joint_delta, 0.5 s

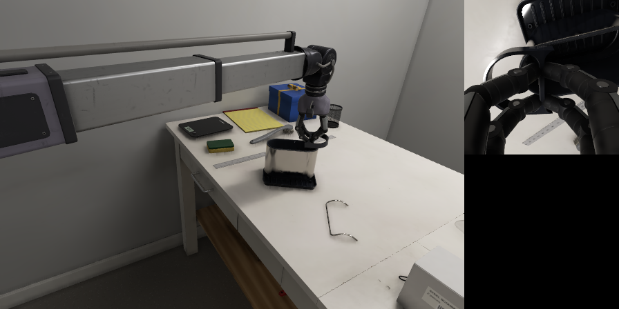R joints 79 244 243 2 -82 -120, 248 -981 1019, 6 -13 -99, 76 65 -4, 0, tips 18 -7 145, 18 7 146, -18 7 146, -18 -7 145. Torso joints 932. Camera -348 -359 1394, 77 -43 -48, -48 -88 2

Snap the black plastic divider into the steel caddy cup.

R487513513503401379500t500528481i500457465m500457465r500541468
